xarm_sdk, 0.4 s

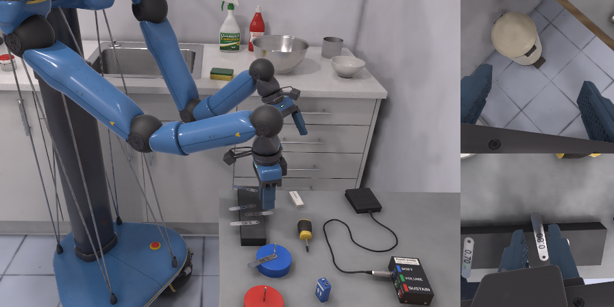R 679 -51 920, 7 6 -100, 67 -74 0, 26. L 612 227 946, 52 1 -85, -34 -92 -22, 94. Camera 1013 -788 1545, -44 73 -52, 84 54 4
right.set_servo_cartesian([679.5, -51.0, 919.6, -180.0, -5.2, 42.1])
right.set_gripper_position(232)
left.set_servo_cartesian([611.5, 226.6, 946.4, -165.7, -28.5, -27.1])
left.set_gripper_position(850)

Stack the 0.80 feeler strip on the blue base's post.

right.set_servo_cartesian([690.7, -40.4, 888.6, -179.9, -5.1, 42.1])
left.set_servo_cartesian([611.7, 226.6, 946.3, -165.8, -28.5, -27.1])
